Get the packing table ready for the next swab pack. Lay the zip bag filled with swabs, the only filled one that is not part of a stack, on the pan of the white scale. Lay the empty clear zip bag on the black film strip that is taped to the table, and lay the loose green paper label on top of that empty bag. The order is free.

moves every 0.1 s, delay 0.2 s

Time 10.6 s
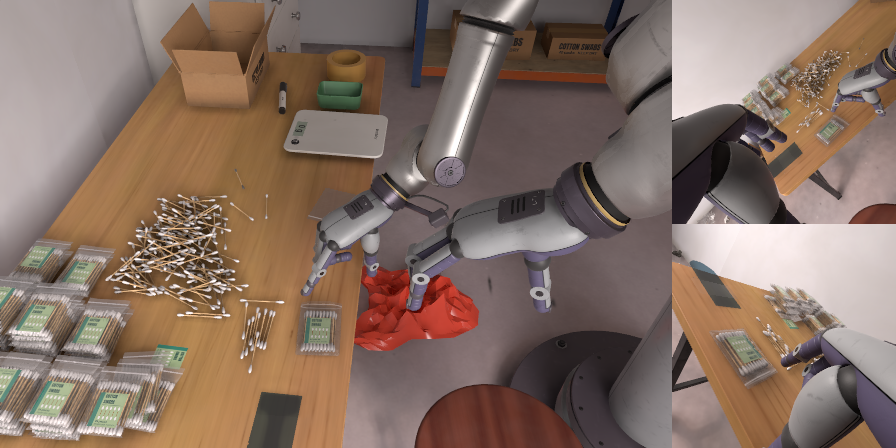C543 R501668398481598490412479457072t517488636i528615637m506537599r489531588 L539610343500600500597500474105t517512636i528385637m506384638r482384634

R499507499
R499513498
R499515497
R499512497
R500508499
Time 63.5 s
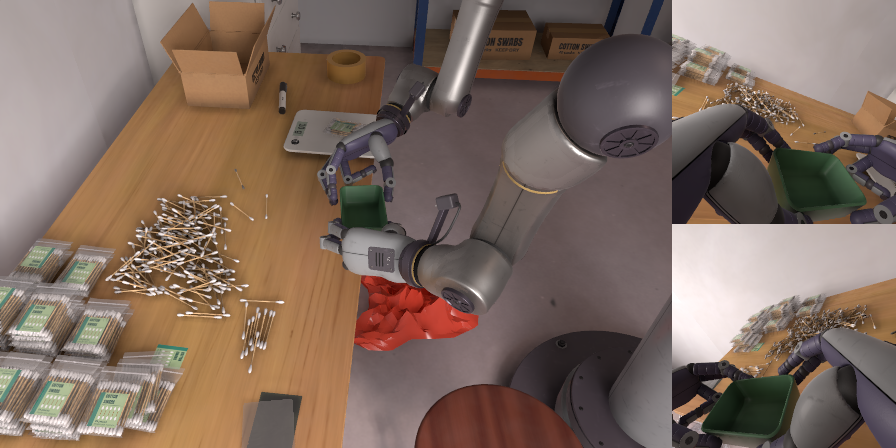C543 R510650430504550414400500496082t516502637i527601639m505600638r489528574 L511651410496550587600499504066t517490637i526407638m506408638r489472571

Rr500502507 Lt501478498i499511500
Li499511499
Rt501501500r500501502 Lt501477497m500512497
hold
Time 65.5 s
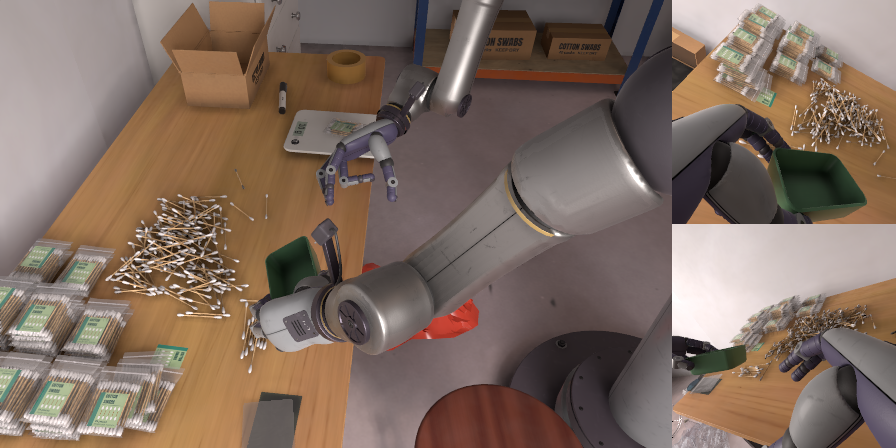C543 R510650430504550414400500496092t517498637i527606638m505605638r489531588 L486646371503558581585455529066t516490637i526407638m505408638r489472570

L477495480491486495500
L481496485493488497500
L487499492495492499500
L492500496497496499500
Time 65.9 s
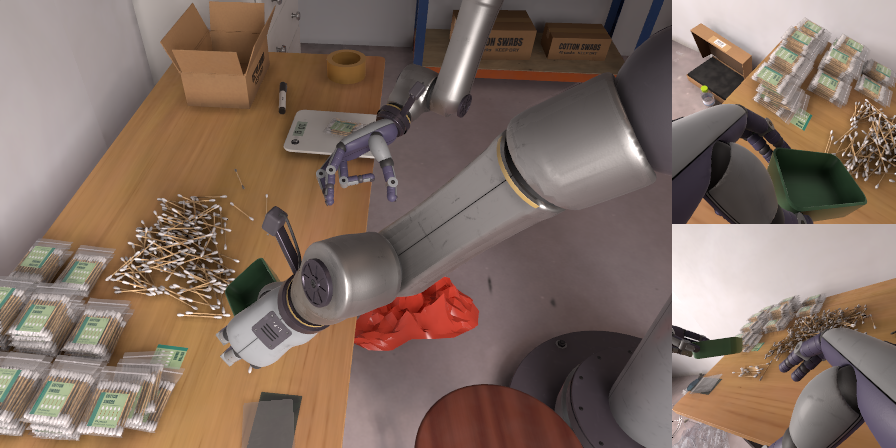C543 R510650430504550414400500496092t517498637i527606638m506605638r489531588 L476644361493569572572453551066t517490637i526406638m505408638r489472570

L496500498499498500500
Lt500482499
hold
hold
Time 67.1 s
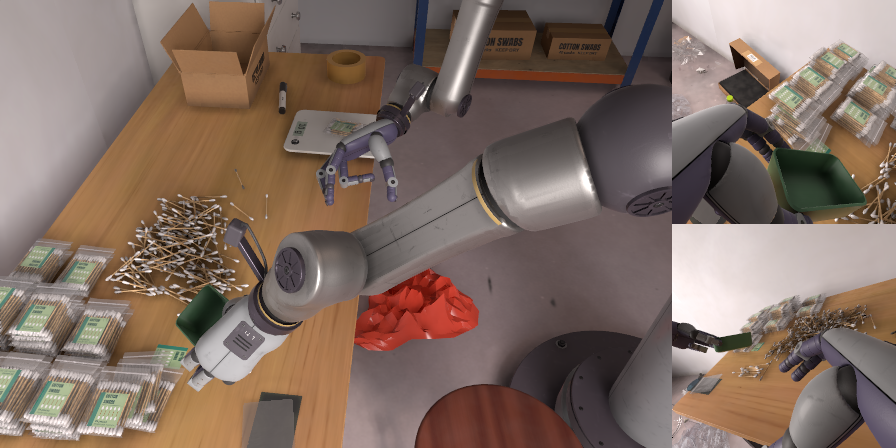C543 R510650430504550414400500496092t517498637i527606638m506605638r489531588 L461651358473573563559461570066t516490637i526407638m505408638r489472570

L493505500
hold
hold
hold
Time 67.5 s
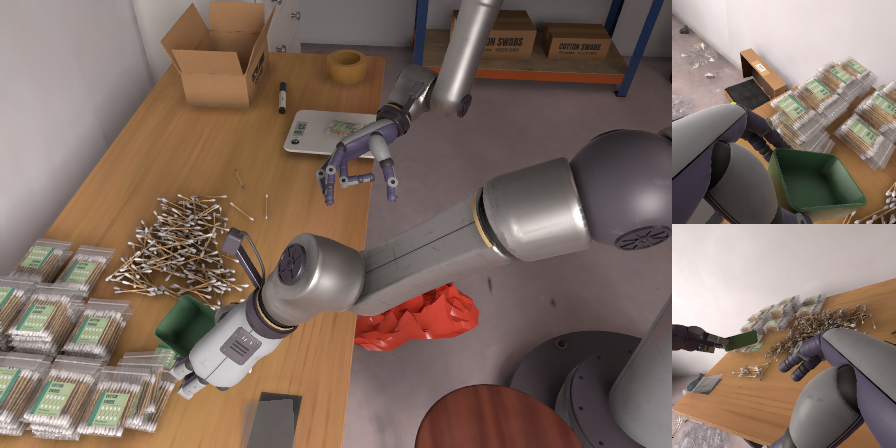C543 R510650430504550414400500496092t517498637i527606638m506605638r489531588 L456654357462571559555466576066t516490637i526407638m505408638r489472570

hold
L500506500501498501500
L501511500502496501500
L502512500502496501500
L501509500502497501500
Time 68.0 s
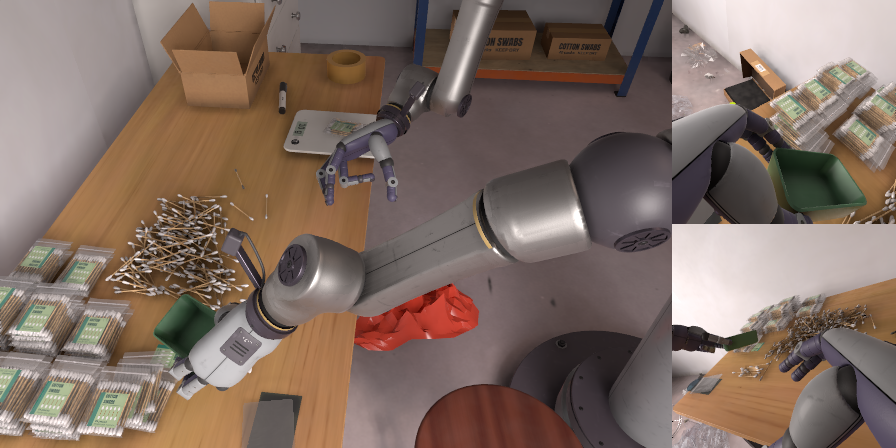C543 R510650430504550414400500496092t517498637i527606638m505605638r489531588 L456655357461571559554466577066t516490637i526407638m506408638r489472570

L501510501502498501500
L502509501501498501500
L501505501
L500502500500499500500
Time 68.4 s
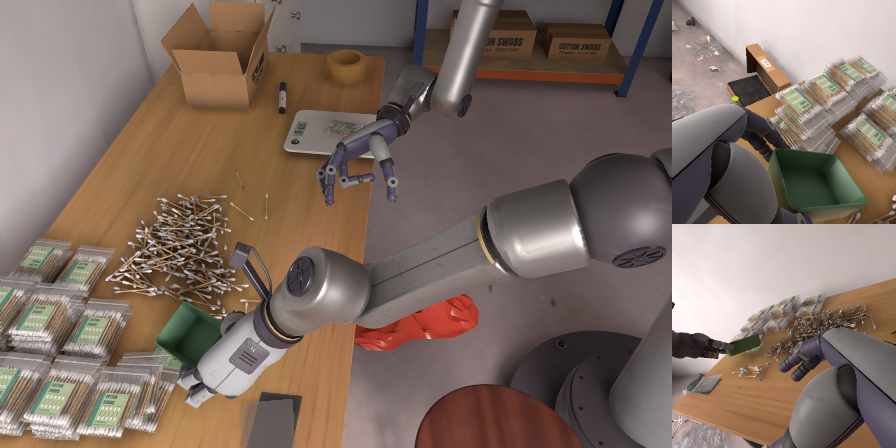C543 R510650430504550414400500496092t517498637i527606638m506605638r489531588 L457660357457568559551464578066t516490637i526407638m505408638r489472570

hold
hold
hold
L502500499500501498500
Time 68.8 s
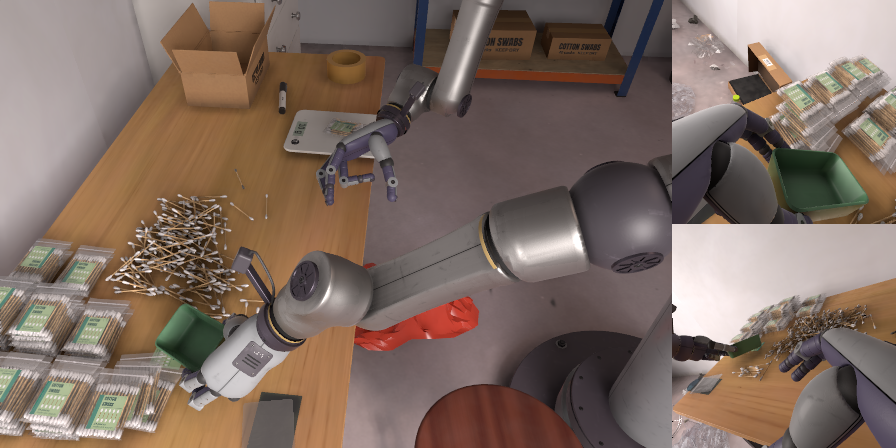C543 R510650430504550414400500496092t517498637i527606638m505605638r489531588 L457661358456568559550464579066t516490637i526407638m505408638r489472570

L505499497499502496500
L509496495499503494500
L513495493499504492500
L516494492499504492500
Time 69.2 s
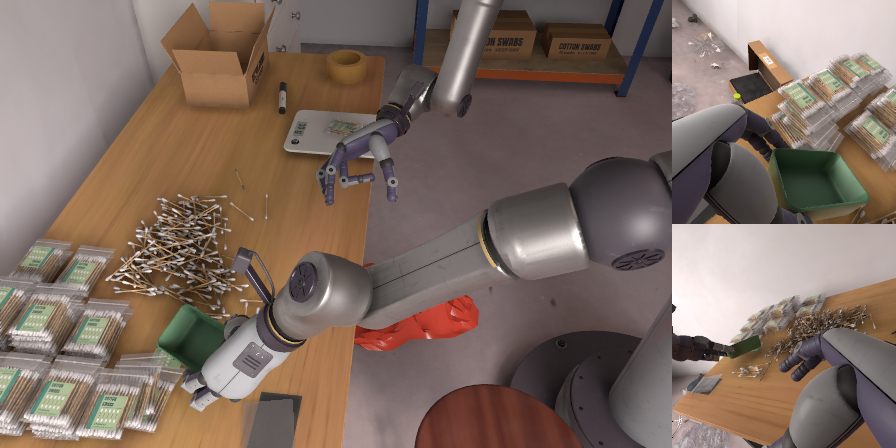C543 R510650430504550414400500496092t517498637i527606638m506605638r489531588 L458661357459569559550463578066t516490637i526407638m505408638r489472570

L519495493499504492500
L519495492499504493500
L517496494499504494500
L514498495499503495500
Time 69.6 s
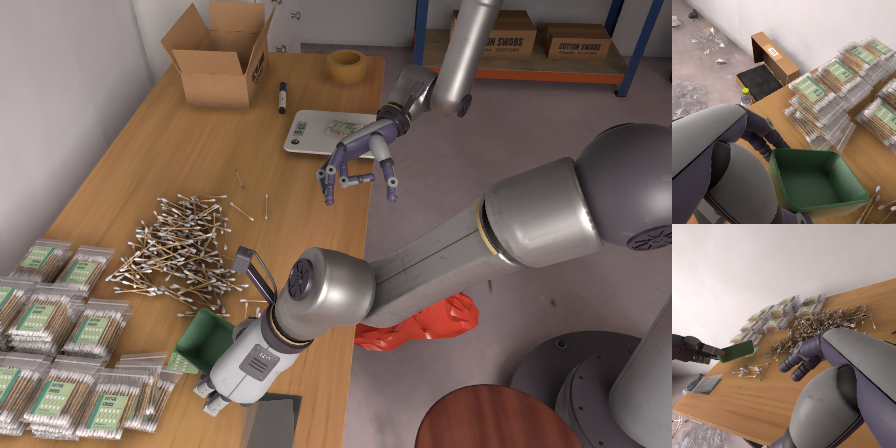C543 R510650430504550413400500496092t517498637i527606638m505605638r489531588 L465659354470574560550458576066t516490637i526407638m506408638r489472570

L510499497
hold
L502500500500500499500
hold
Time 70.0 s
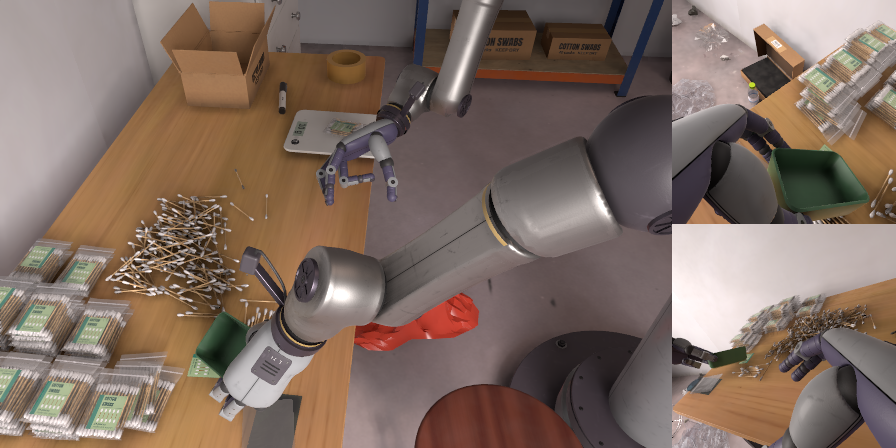C543 R510650430504550413400500496092t517498637i527606638m506605638r489531588 L471658352477576561550456574066t516490637i526407638m505408638r489472570

Lt500481498
hold
hold
L500497501
L499494501
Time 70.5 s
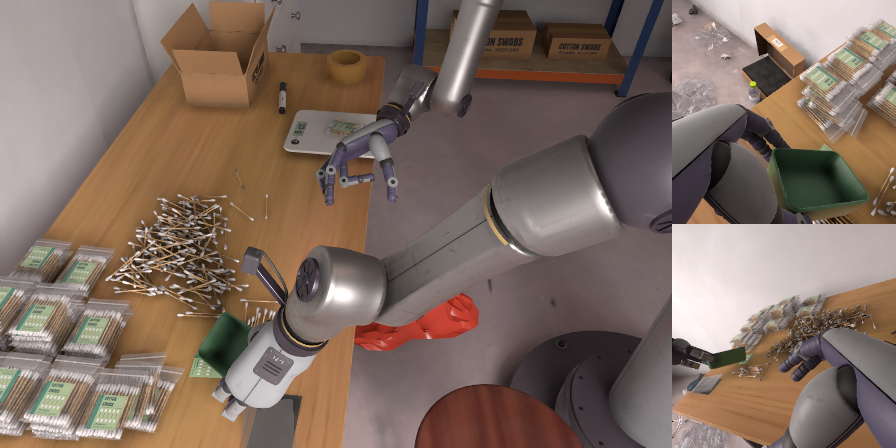C543 R510650430504550414400500496092t517498637i527606638m505605638r489531588 L471658352477576561550456574066t516490637i526407638m506408638r489472570

L499492501
L499491500
L500485500500501501500
L501480502501503500500
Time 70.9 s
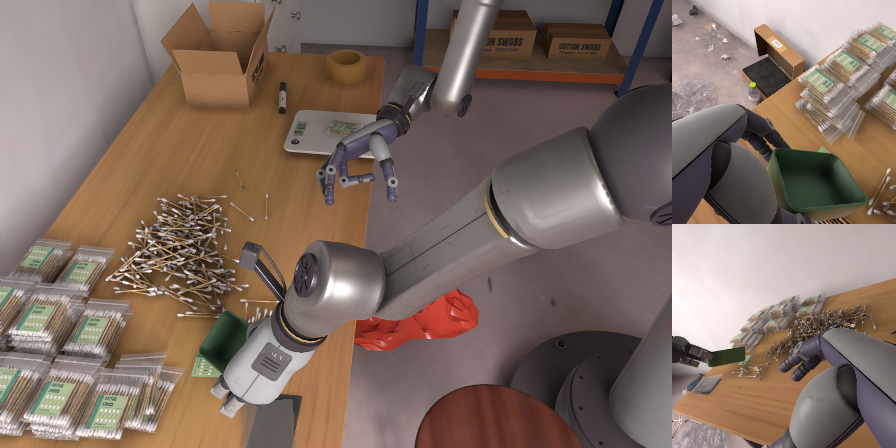C543 R510650430504550414400500496092t517498637i527606638m505605638r489531588 L471656352477576561550456574066t516490637i526407638m506408638r489472570

L507487511503508499500
L515496523506513499500
L519501527508516499500
L519498528509517500500
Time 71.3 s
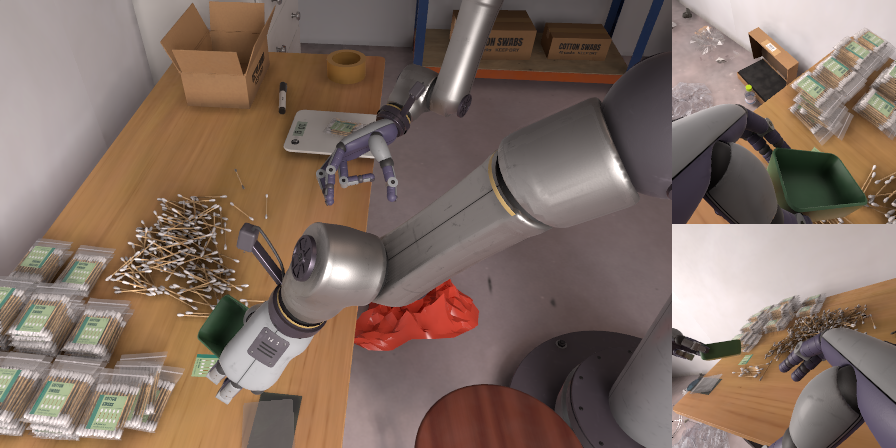C543 R510650430504550413400500496092t517498637i527606638m506605638r489531588 L472649355481575563554454570066t516490637i526407638m505408638r489472570

L518497527509516502500
L519496527509515503500
L519496526509514505500
L519495526510514507500
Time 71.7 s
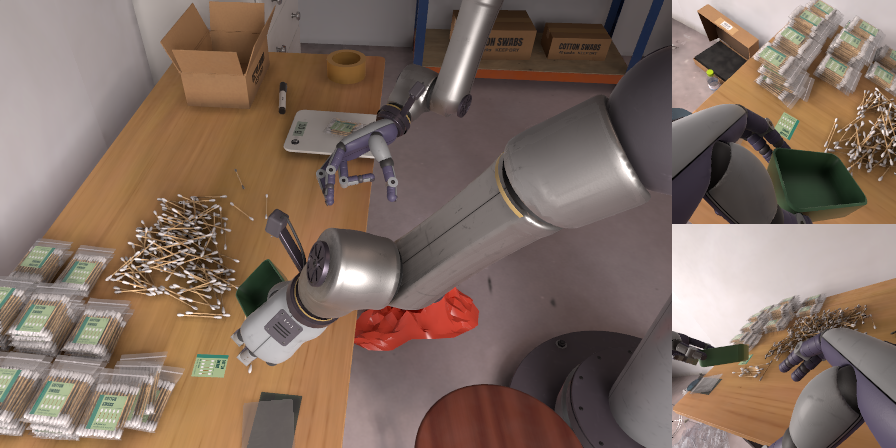C543 R510650430504550413400500496092t517498637i527606638m505605638r489531588 L480648367497566575569447549066t516490637i526407638m506408638r489472570

L519495525509514508500
L521496523509513509500
L521497523509511511500
L522499522508510513500
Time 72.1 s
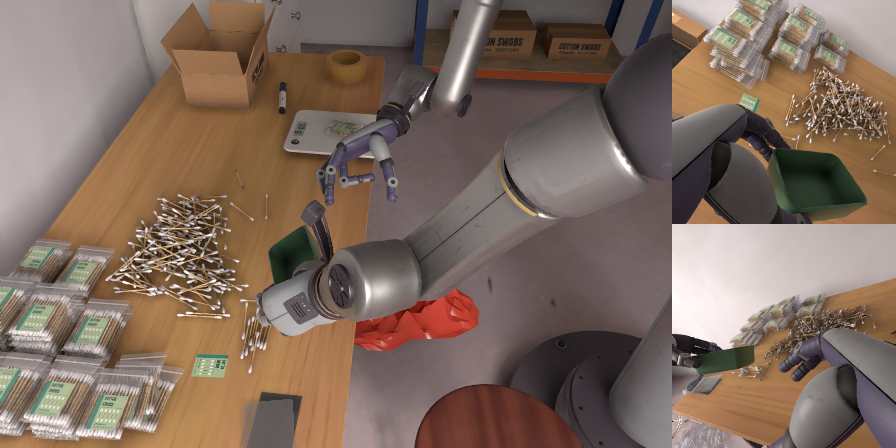C543 R510650430504550414400500496092t517498637i527606638m505605638r489531588 L489646379508556583582450526066t516490637i526407638m505408638r489472570

L523502520507508514500
L523504518506507515500t501482499i500509500
L524507515504505517500
L524510511502502518500
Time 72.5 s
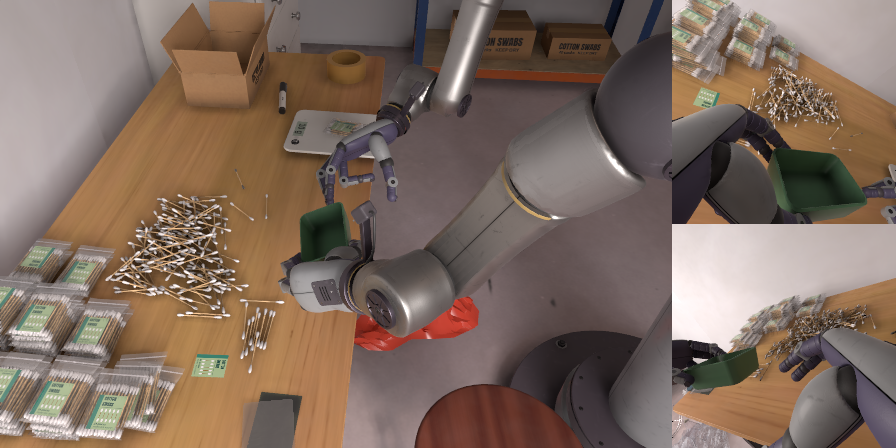C543 R510650430504550413400500496092t517498637i527606638m506605638r489531588 L498645389511548587593464508066t516490637i526407638m506408638r489472570

L524513507500500518500t502480498i500509499
L521513505497499516500
L513509514497499510500
L504503525
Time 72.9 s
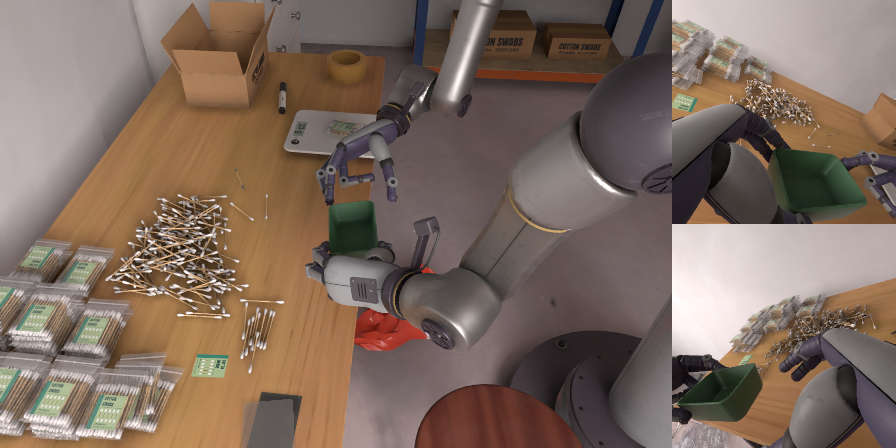C543 R510650430504550413400500496092t517498637i527606638m505605638r489531588 L508649395502547588599490503066t516491637i526407638m505408638r489472570

L500500528
L500500525t501482499i500509500
L500500520
L500500515
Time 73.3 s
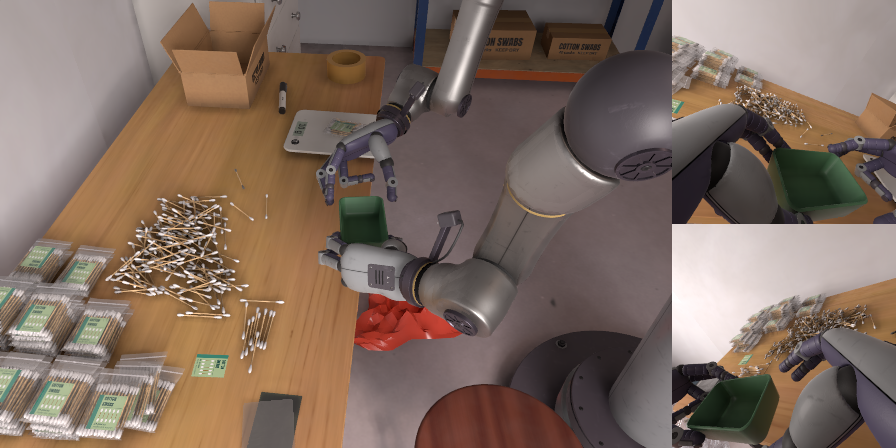C543 R510650430504550414400500496092t517498637i527606638m505605638r489531588 L511651403497549587600499504066t517490637i526407638m506408638r489472570

L500499508
hold
hold
Lt500481499i500509500
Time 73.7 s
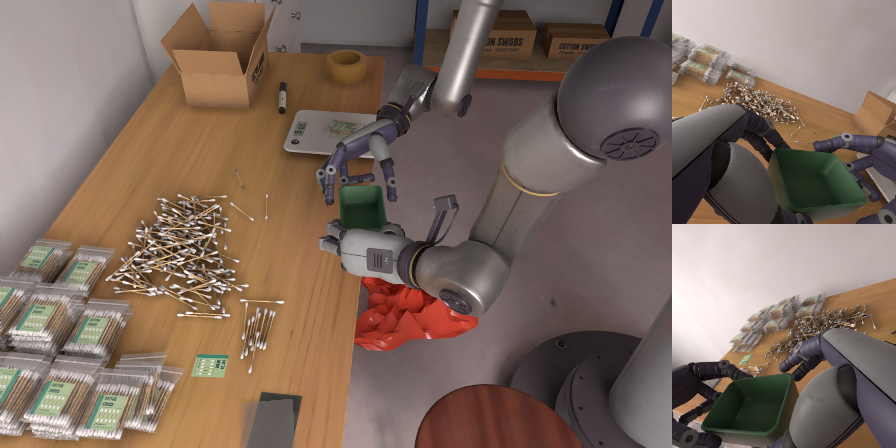C543 R510650430504550414400500496092t517498637i527606638m505605638r489531588 L511651410497550587600499504066t517491637i526407638m506408638r489472570

Rt500502500i500499500m500498500
Rt500508500i499494500m500493500
Rt500512500i499490500m500489500 Lt501479498i500509499
Rt500511500i499491500m500489500 Lt501478498i500510499m500511498
Rt500509500i499491500m500495500 Li500510500
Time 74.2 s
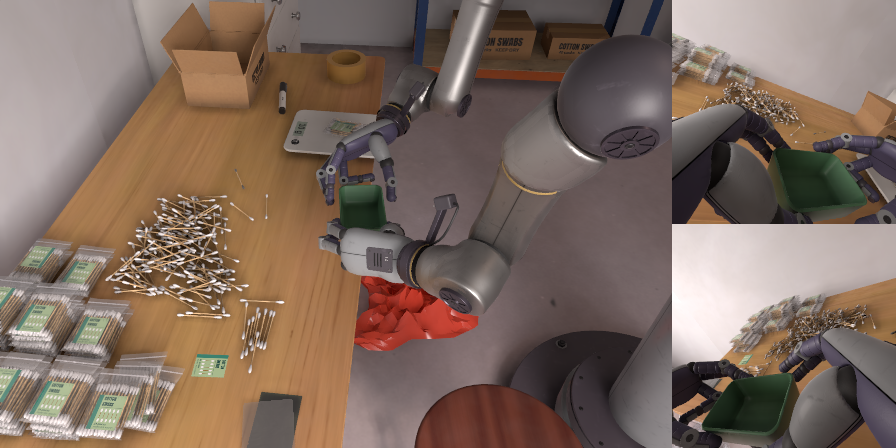C543 R510650430504550414400500496087t517500637i527604639m505603638r489531588 L511651410497549587600499504066t516491637i526407638m505408638r489472570

Rt500503500i499493500m500495500 Li500510500
Rt500503500i500501500m500497499 Lt501479498i500509500
Rt500513500i500497500m500493499r500499496
Rt501523498i500493500m500490498r500498495
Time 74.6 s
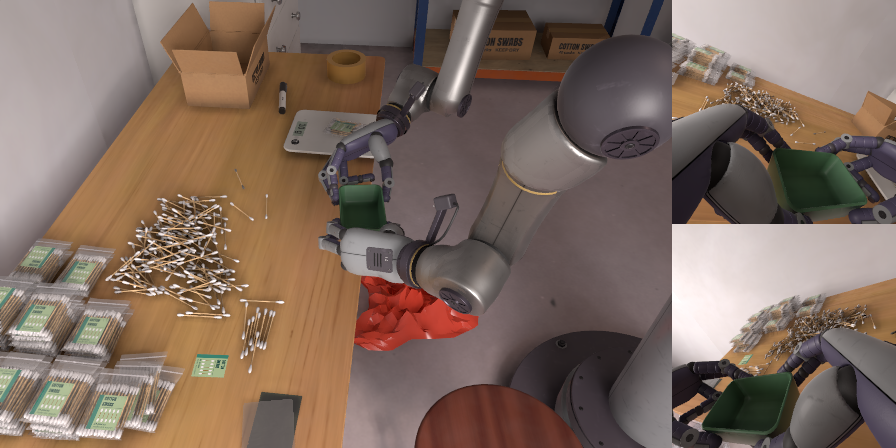C543 R510650430504550414400500496069t517509637i526595638m506594638r489531588 L511651410497549587600499504066t516491637i526407638m505408638r489472570

Rt501524498i499490500m500489498
Rt501524497i499489499m500487497r500499495
Ri499488499m500486497r500499495
Rr500499495
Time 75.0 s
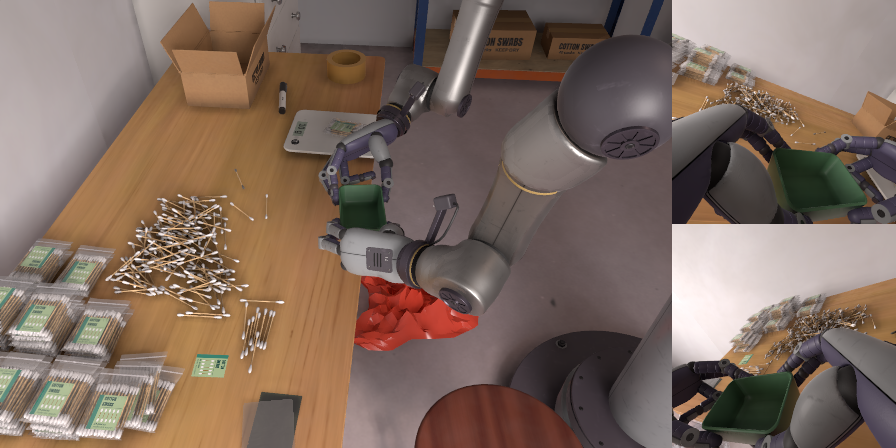C543 R510650430504550414400500496067t517511637i526595638m505593638r489529583 L511651410497549587600499504066t516490637i526407638m506408638r489472570

Rt501524497r500499495
Ri499490500r500499495
Rr500499495 Lt501484499i500507500m500508499
Rr500500495 Lt500495500i500502500m500503500
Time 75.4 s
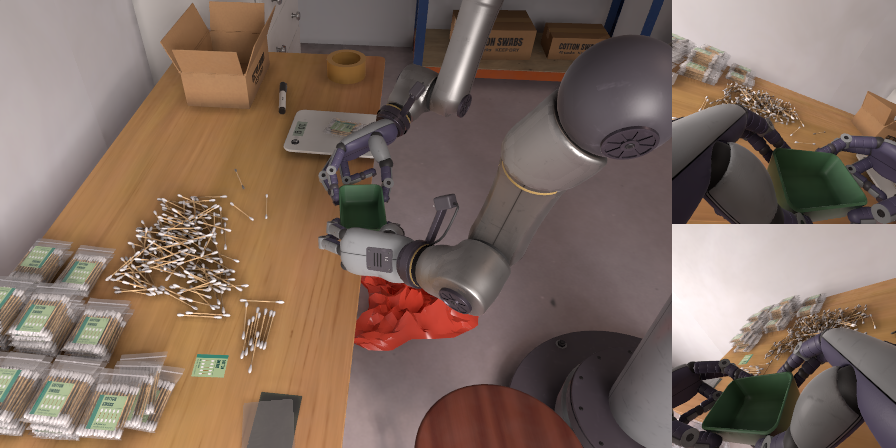C543 R510650430504550414400500496066t517511637i526594638m506593638r489528577 L511651410497549587600499504066t516490637i526407638m506408638r489472570

Lt500501500i500499500m500499500
Lt500501500i500499500m500499500
Lt500502500i500498500m500498500
Lt500502500i500498500m500498500
Lt500506500i501494500m500493500r500500503
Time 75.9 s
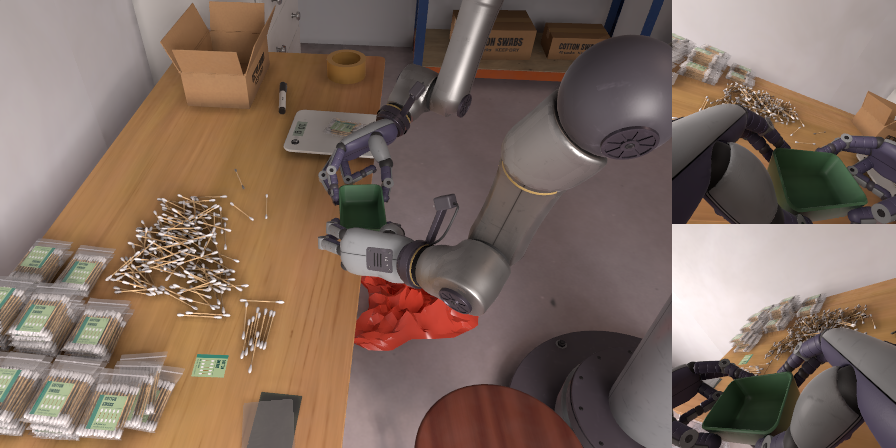C543 R510650430504550414400500496066t517511637i526595638m505593638r489528572 L511651410497549587600499504071t516493637i527404638m505406638r489472570

Lt500509500i501491500m500489500r500499510
Lm500491500r500499510
Lr500498510
Li500499500r500498509
Lr500498507
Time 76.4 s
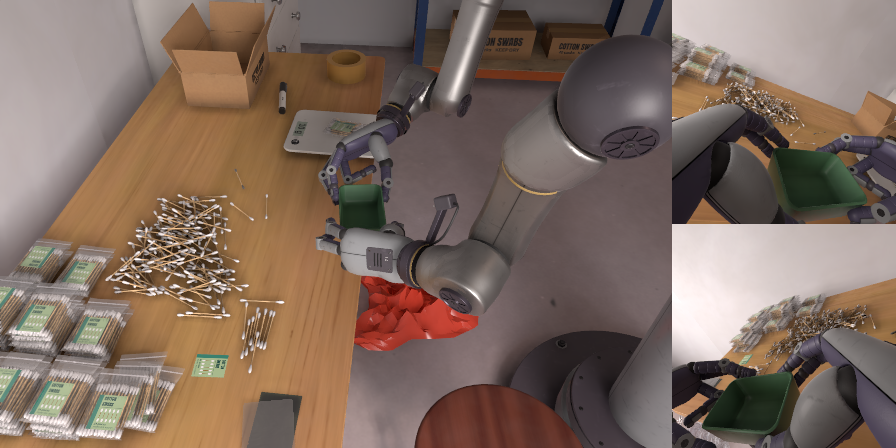C543 R510650430504550414400500496066t517511637i526595638m506593638r489528572 L511651410497549587600499504089t516501637i527396638m506396638r489472579

Lr500499505
hold
hold
R500500512 L500495490t500505500i500495500m500495500
R500499522 L500490481
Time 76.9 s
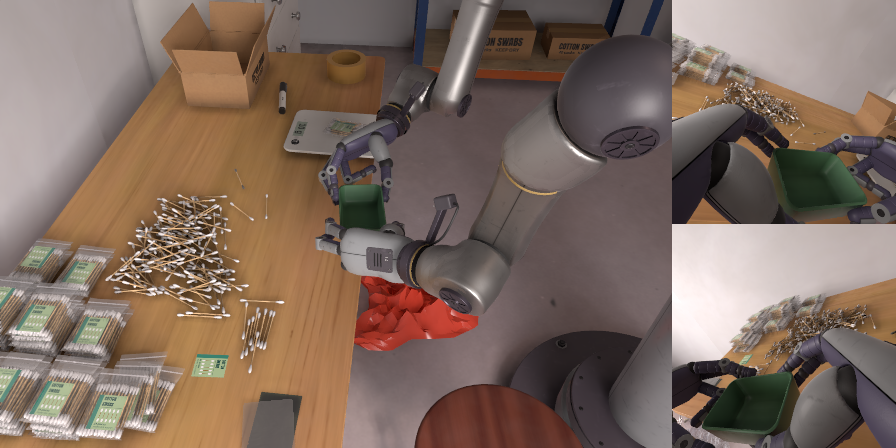C543 R510650430504550414400500496066t517511637i526595638m505593638r489528572 L511651410497549587600499504090t516502637i527395638m506395638r489470588

R500499524 L500488479
R499500519 L500491483
R499500512 L500495491
R500500504 L500498497
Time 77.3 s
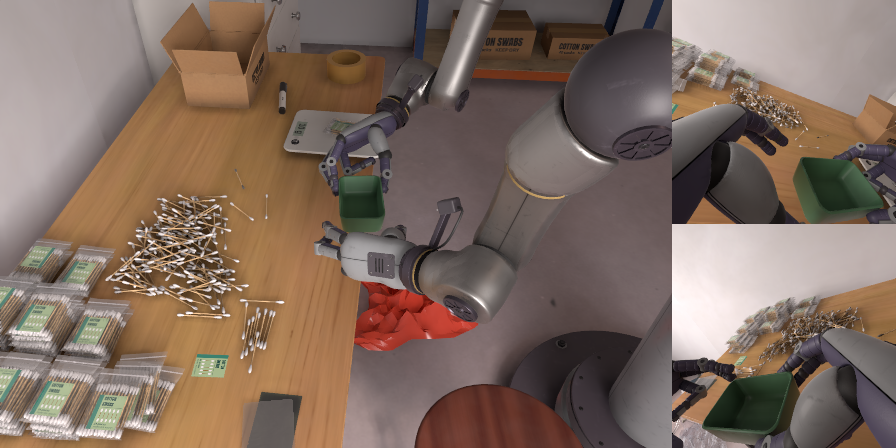C543 R509650437504550414400500496066t517511637i526595638m506593638r489528572 L511647404497549587600499504100t516507637i528391638m506391638r489470588

hold
hold
Lt501499500
Lt519488502i501491497m500496500r500499502
Lt551460495i503476489m500484498r500492519
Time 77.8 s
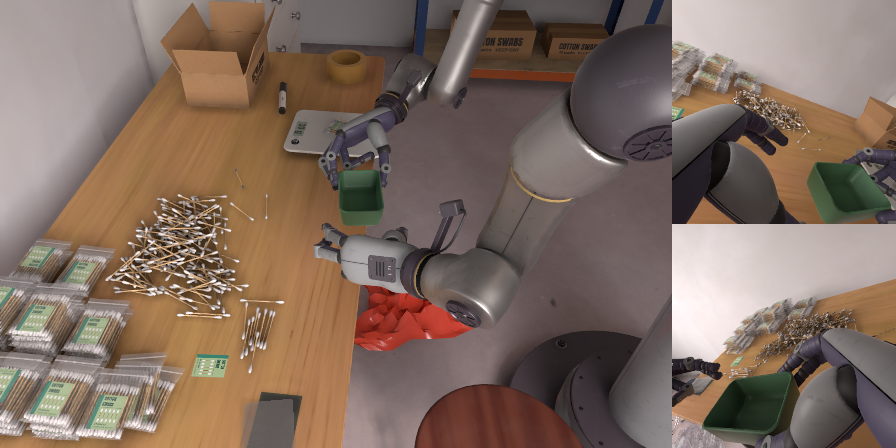C543 R509650440504550414400500496066t517511637i526595638m506593638r489528572 L511646401497549587600499504100t516507637i528390638m506391638r489470588

Lt564429476i504464480m500464491r496445547
Lt544409455i505461472m500452481r492400536
Lt501414449m500461481r490387504
Lt481444465i502486486m500478485
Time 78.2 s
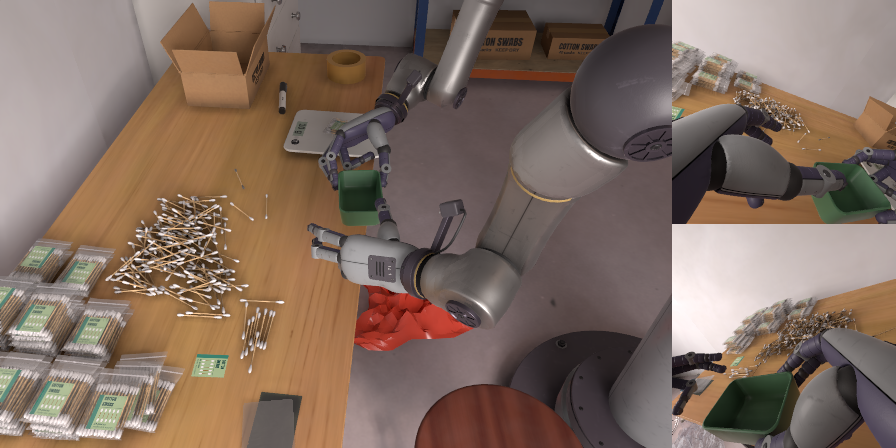C543 R509650440504550414400500496066t517511637i526595638m505593638r489528572 L511646401497549587600499504079t575459627i531362625m505366634r488445623

Lt486478485i500498497m500490491
Lt494496499i499504505m500502502r499489490
Lt494508511i498513513m500548525r502520513
Lt485515517i497525521m500611512r508580520
